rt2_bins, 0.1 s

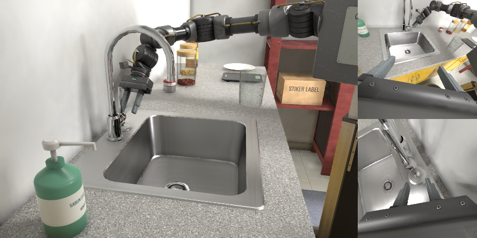R 588 -624 231, 58 21 -79, 34 -94 0, 40. L 451 81 457, 7 -88 -47, -100 -8 -1, 110. Camera 1154 206 598, -65 -66 -38, -71 70 0

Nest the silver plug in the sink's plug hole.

0 134 130 123 128 128 128 162 128 128 128 128 128 128 0
